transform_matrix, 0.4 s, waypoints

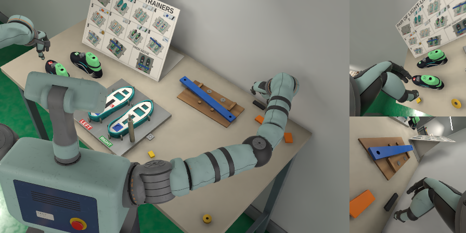R 646 -490 55, 29 -18 -94, 52 86 0, 35, tips 13 7 105, 12 73 106, 5 37 62. L 521 296 212, -1 0 -100, -98 -20 1, 31, tips 13 -18 104, 18 -61 105, 3 -61 105. Base. Camera -444 -414 1195, 62 15 -77, 24 -97 1
right matrix: -0.805 0.516 0.292 0.646 0.485 0.857 -0.176 -0.490 -0.341 0.000 -0.940 0.055; gripper: 0.035; thumb: 0.013 0.007 0.105; index: 0.012 0.073 0.106; middle: 0.005 0.037 0.062
left matrix: 0.201 -0.980 -0.007 0.521 -0.980 -0.201 0.004 0.296 -0.005 0.006 -1.000 0.212; gripper: 0.031; thumb: 0.013 -0.018 0.104; index: 0.018 -0.061 0.105; middle: 0.003 -0.061 0.105
base: 0.000 0.000 0.000

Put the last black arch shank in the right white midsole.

right matrix: -0.805 0.516 0.293 0.648 0.485 0.857 -0.177 -0.489 -0.342 0.000 -0.940 0.013; gripper: 0.045; thumb: 0.013 0.000 0.105; index: 0.012 0.079 0.106
left matrix: 0.201 -0.980 -0.006 0.521 -0.980 -0.201 0.002 0.296 -0.003 0.006 -1.000 0.213; index: 0.017 -0.061 0.105
